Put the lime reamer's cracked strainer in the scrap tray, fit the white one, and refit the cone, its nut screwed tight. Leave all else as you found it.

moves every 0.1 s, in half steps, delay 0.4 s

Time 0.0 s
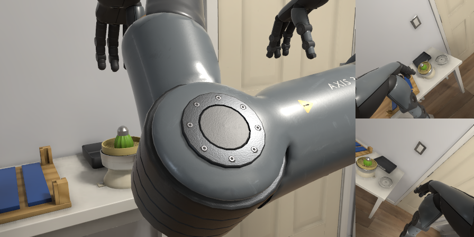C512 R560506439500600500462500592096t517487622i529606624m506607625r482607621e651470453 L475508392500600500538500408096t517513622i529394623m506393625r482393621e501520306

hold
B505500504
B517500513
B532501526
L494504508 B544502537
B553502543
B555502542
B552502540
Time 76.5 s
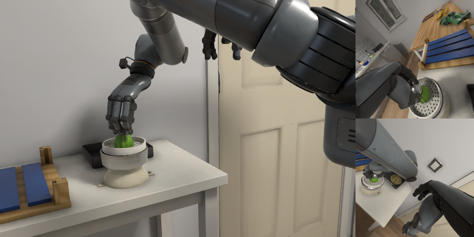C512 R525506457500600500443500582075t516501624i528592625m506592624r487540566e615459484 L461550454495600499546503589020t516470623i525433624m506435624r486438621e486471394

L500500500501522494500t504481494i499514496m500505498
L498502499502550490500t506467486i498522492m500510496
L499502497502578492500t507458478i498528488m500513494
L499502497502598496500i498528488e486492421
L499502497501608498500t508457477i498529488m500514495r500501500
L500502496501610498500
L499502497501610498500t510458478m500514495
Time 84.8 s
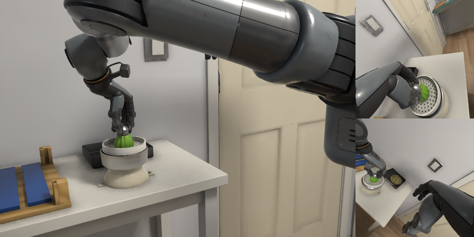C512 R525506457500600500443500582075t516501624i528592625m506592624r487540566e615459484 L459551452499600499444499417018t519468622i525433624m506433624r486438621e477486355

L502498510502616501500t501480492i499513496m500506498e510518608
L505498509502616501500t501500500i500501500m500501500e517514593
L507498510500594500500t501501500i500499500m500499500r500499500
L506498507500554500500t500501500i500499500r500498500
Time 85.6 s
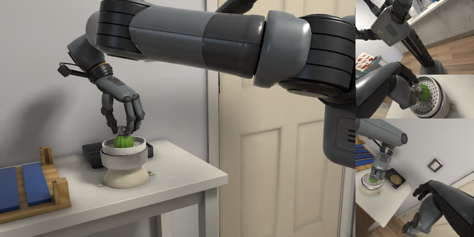C512 R525506458500600500443500582075t516501624i528592625m506592624r487540566e615459484 L460551454500600500414500551023t520471623i526430625m506432624r486437621e478494392

Li500496500
L500498500500476500500t499503501i500501500
L498498499502430501500t500500501
L497500497502398501500e483486426
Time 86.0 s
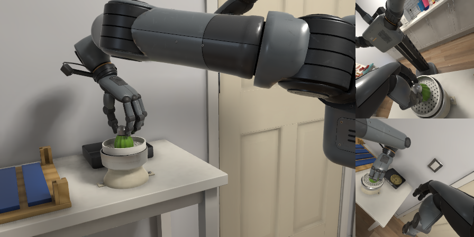C512 R525506457500600500443500582075t516501624i528592625m506592624r487540566e615459484 L460551454500600500415500553032t518476623i526427625m506428624r485430621e478494393

L498498495501386498500i500501500
L500498496501384498500
L499498497501386498500e502476391
L501498498500384500500
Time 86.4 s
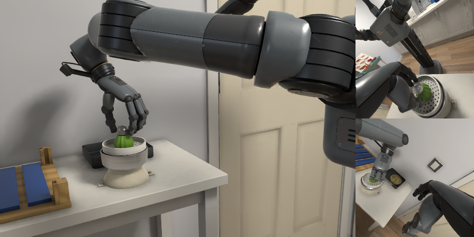C512 R525506458500600499443501582075t516501624i528592625m506592624r487540566e615459484 L460552455499600500401499512038t517481624i526426625m506426624r485426621e476493385

L502498496500384500500
L502498495503394499500
L502498496503408499500
L503500499502416501500
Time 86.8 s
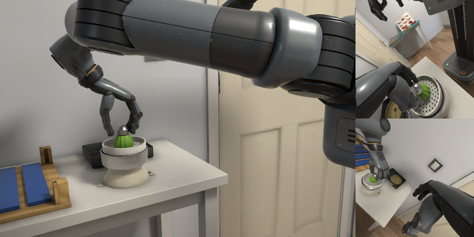C512 R524506457500600499443501582075t516501624i528592625m506592624r487540566e615459484 L459551454499600499427499431037t517480624i526426625m506426624r485426621e476488362

L504500500502422501500
L504498500502424501500
L504498500500424500500
L504500500500420500500e501496503
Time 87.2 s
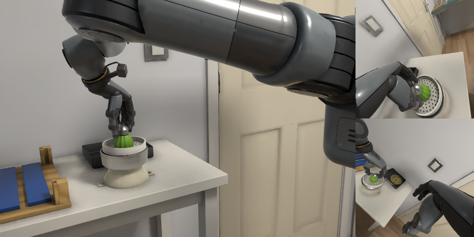C512 R525506457500600500443500582075t516501624i528592625m506592624r487540566e615459484 L459551453500600499491499400037t517480624i526426625m506426624r485426621e480485346

L504500500500414500500
L504498502500408500500
L504502502499396502500
L502500501499388502500
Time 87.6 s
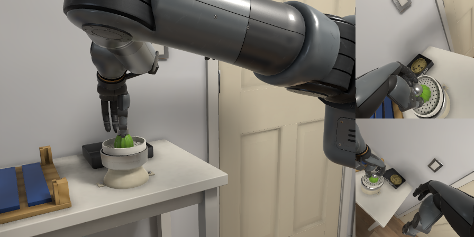C512 R525506457500600500443500582075t516501624i528592625m506592624r487540566e615459484 L459551452501600499541499409037t517480624i526426625m506426624r485426621e482485342

L504500502499384502500
L503500503497386501500e488492609
L502500505498386499500
L502498505498386499500t500496500i500503500m500503500r500503500
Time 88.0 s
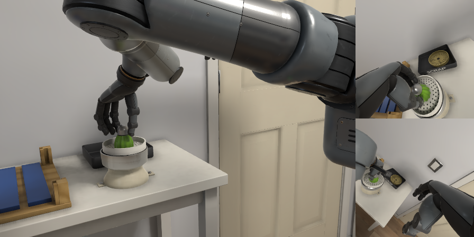C512 R525506457500600500443500582075t516501624i528592625m506592624r487540566e615459484 L460551452501600500591499459037t517480624i526426625m506426624r485426621e478485354

L505500504496386498500t500491500i499509500m500508501r501509500e511500602
L505500504496396498500t500494500i499506500m500505501r500505500
L502498505498432499500t501486497i499507498m500503499r500505500e513498554
L504500502498480499500t503471490i499516495m500507497r500503500
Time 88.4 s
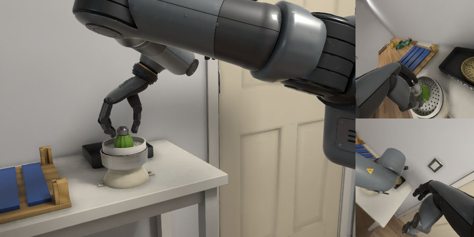C512 R525506458500600500443500582075t516501624i528592625m506592624r487540566e615459484 L461551453500600501585499552036t517480624i526427625m506427624r485427621e477485376

L503500497500542500500t505459478i498525490m500512494
L502500495501590498500t506459477i498526489m500514494
L502498492501612498500t506459477i498528489m500516494r500502500
L500498491501616498500r500503500e494494398
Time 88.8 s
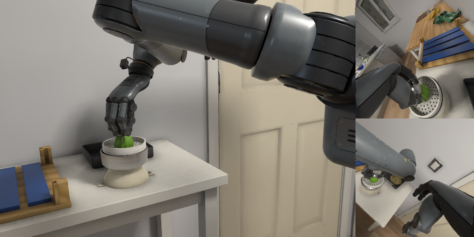C512 R524506458500600500443501582075t516501624i528592625m506592624r487540566e615459484 L461551454500600500550500587020t517469623i525433624m506432624r486434621e479484388

L498500490500618500500e501496388
L497500492500616500500e508504387
L495500491501616498500t507461479i498525490m500515495
L494500493501614498500t507463481i498523491m500514495
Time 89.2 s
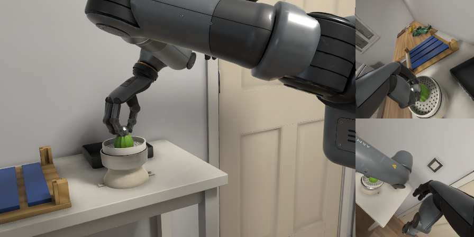C512 R525506458500600499443501582075t516501624i528592625m506592624r487540566e616459484 L461551454500600500592500539018t516467622i525434624m506432624r486436621e477483371

L493500497502608501500t507465482i498522491
L492500498503602499500t506468484i498521492m500513495
L491498500503590499500t506469486i498520493m500512496
L491498500502582501500m500511496
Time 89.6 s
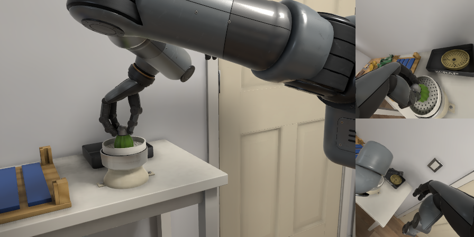C512 R525506458500600499443500582075t516501624i528592625m506592624r487540566e616459484 L461551453500600499585499447018t516468623i525434624m506432624r486438621e479485349

L491500500502576501500
L492500503500576500500
L492500503500576500500
L493500506502578501500
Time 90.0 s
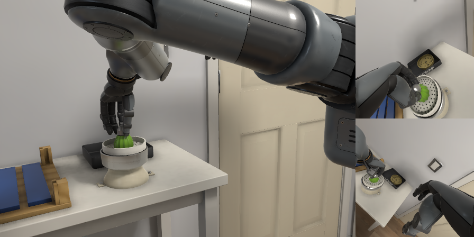C512 R525506457500600500443500582075t516501624i528592625m506592624r487540566e615459484 L460551452500600499532499405018t518468623i525434624m506433624r486438621e482485342

L493498506502588501500t503468485i498521492e477518555
L494498508502604501500e471530577
L496500509503614499500e473532598
L498500510503616499500t503466484i498522492m500511496e480530610
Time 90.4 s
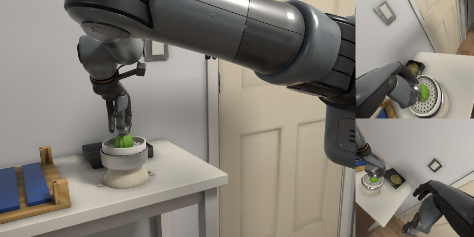C512 R525506457500600500443500582075t516501624i528592625m506592624r487540566e615459484 L460551452500600499484499401018t519468623i525434624m506433624r486438621e480485348

L499500511503616499500e491526615
L501500512500616500500t502468485i498521492
L504500511500616500500t501484494i499511497m500505498
L507500510502616501500t501500500i500500501m500501500
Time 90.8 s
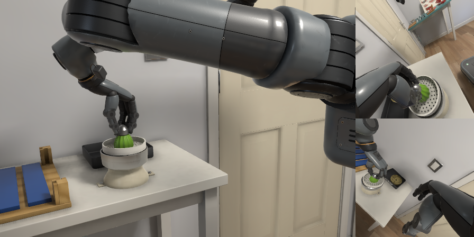C512 R525506457500600500443500582075t516501624i528592625m506592624r487540566e615459484 L459551453500600500420500440018t519468623i525434624m506433624r486438621e475491366

L507500510502590501500t500501500i500499500m500499500r500499500e515506564
L506500507500552500500t500501500i500499500m500498500r500498500
L503500503500522500500t499501500i500499499m500497500r500497500
Lt500502500i500498500m500496500r500496500
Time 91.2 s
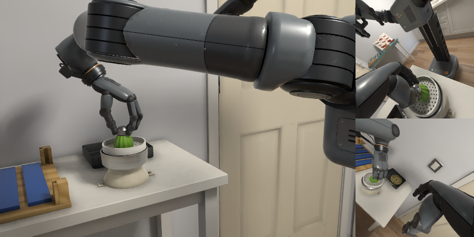C512 R524506457500600500443500582075t516501624i528592625m506592624r487540566e615459484 L459552453500600500402500522019t518469623i525433625m506433624r486438621e476497388

Lt499509500i501494499m500494500r499490500
Li501493499m500496500
Lt498506500i500496500m500499500
L501500498500482500500i500501500
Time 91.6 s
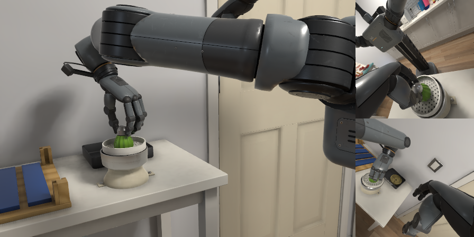C512 R525506458500600500443500582075t516501624i528592625m506592624r487540566e616459484 L460552455500600500416500554025t519472623i526430625m506430624r486436621e477497392

L498498499500438500500
L495498498500400500500i500502500e484492433
L495500496501386498500
L498498495501384498500e491476395
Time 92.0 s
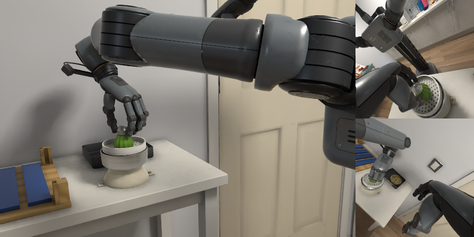C512 R525506458500600500443500582075t516501624i528592625m506592624r487540566e616459484 L460552455500600500415500553038t517480623i526424624m506426624r485427621e477496392

L500498496500384500500
L502498496500386500500
L502500496501386498500
L502500496503390499500
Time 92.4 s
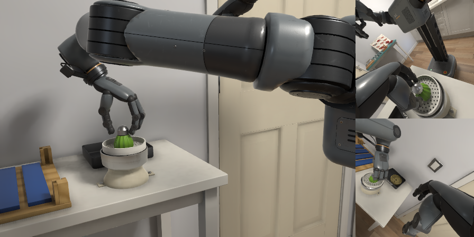C512 R524506457500600500443501582075t516501624i528592625m506592624r487540566e615459484 L459552454500600499404499472037t517480623i526426624m506427624r485426621e474494374

L502500496502404501500
L501498498502414501500
L503498499502420501500
L504500500502424501500
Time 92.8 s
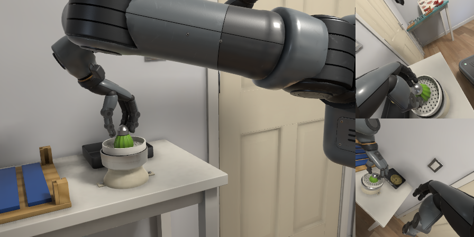C512 R525506457500600499443501582075t516501624i528592625m506592624r487540566e615459484 L459551453500600499448499415037t517480623i526426624m506427624r485426621e477488352

L504500500502424501500
L504500500500422500500
L504500500500416500500e496498514
L504500500500408500500
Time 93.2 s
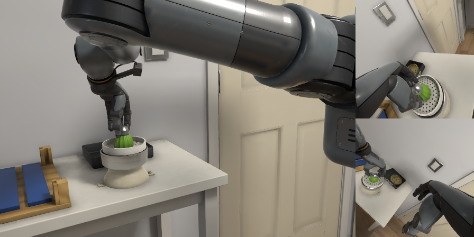C512 R525506457500600499443501582075t516501624i528592625m506592624r487540566e615459484 L459551453500600499510499401037t517480623i526426624m506427624r485426621e481487342

L504498502500398500500
L502500501499390502500
L501502503499386502500
L503500503497384501500e482502611
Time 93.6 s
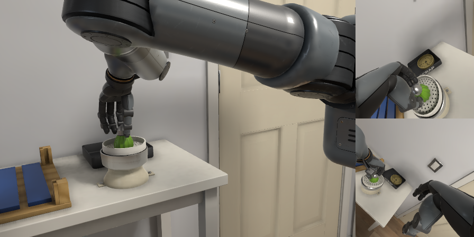C512 R525506457500600500443500582075t516501624i528592625m506592624r487540566e615459484 L460551452501600500565499424037t517480623i526426624m506427624r485426621e480487345

L503500503498386499500
L502498505498384499500t500499500i500501500m500502500r500502500
L504500506496386498500t500493500i499507500m500507500r501508500e512488604
L505502504496390498500t500489500i499511500m500511500r501511500e525464599
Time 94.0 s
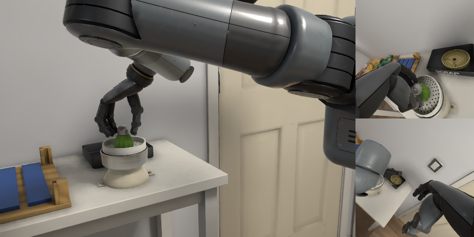C512 R525506457500600500443500582075t516501624i528592625m506592624r487540566e615459484 L460551453500600501600500496037t517480623i526426624m506427624r485426621e476488364

L503498503497422501500t500496500i500504500m500501500r500505500
Lt501486497i499507498m500502499r500501500
L503500499501532498500t504471488i499516494m500507496e499490484
L502500496501584498500t506459478i498525489m500513494
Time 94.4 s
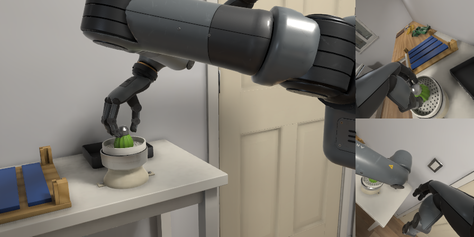C512 R524506457500600500443500582075t516501624i528592625m506592624r487540566e615459484 L461551454500600501561499579026t517475623i525431625m506433625r486433621e478485385

L501498494501608498500t505466484i498522492m500511496
L498500495500614500500t504470487m500512497r500504500
L498500495503616499500t505467484i498525491m500513496e499498392
L497500497503616499500t507462480i498527490m500513496
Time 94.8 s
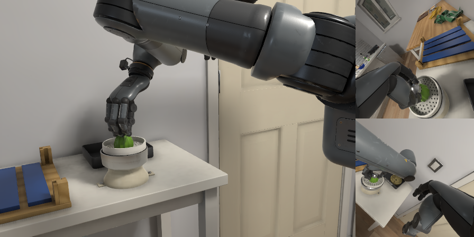C512 R525506458500600499443501582075t516501624i528592625m506592624r487540566e615459484 L461551454500600500572500569019t517468622i525432624m506433624r486434621e478483383

L496500498503614499500t507460478i498528489
L496500498501614498500
L496500500501608498500
L495500502503600499500t507462479i498527489
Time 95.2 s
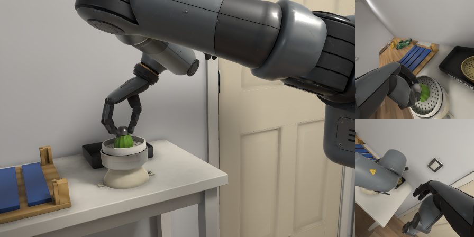C512 R525506457500600499443500582075t516501624i528592625m506592624r487540566e615459484 L461551453500600500600500501018t516468622i525433624m506435623r486438621e477483361

L495498502503592499500t507463481i498526490m500511496
L497498503503582499500t507464482i498524491
L496500505501576498500t506466483m500510497
L496500505501576498500t506467484i498523491m500509497
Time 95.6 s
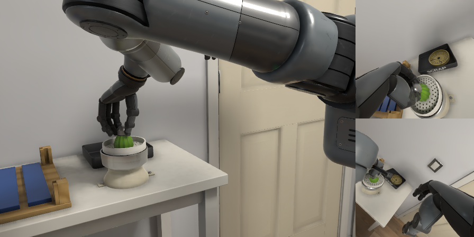C512 R525506457500600500443500582075t516501624i528592625m506592624r487540566e615459484 L460551452500600499569499428017t516468622i525433624m506435623r486438621e481485344

L496500505501576498500t505468485i498522492e490492531
L496500505500576500500
L498498505500584500500e478518554
L499498506501598498500
